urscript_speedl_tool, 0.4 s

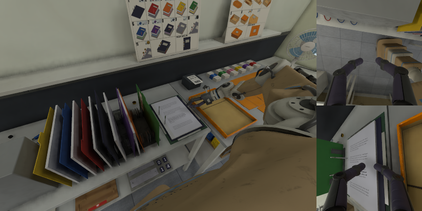R 209 559 542, -74 66 14, 67 70 25, 20, tips 0 -18 146, 0 19 146. L -509 257 -84, 0 100 0, 80 0 60, 30, tips 0 24 146, 0 -23 147. Base. Head -37 46. Camera 605, 0 72 69, 100 0 0

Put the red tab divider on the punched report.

speedl(in_tool([-0.003, -0.005, 0.001, 0.00, 0.00, 0.00]), a=5) # right
rq_move(214) # right
set_thumb([0.000, 0.000, 0.000]) # right
set_index([0.000, 0.000, 0.000]) # right
speedl(in_tool([0.000, 0.000, 0.000, 0.00, 0.00, 0.00]), a=5) # left
rq_move(194) # left
set_thumb([0.000, 0.000, 0.000]) # left
set_index([0.000, 0.000, 0.000]) # left
set_base([0.000, 0.000, 0.000])
set_head([0.00, 0.00])
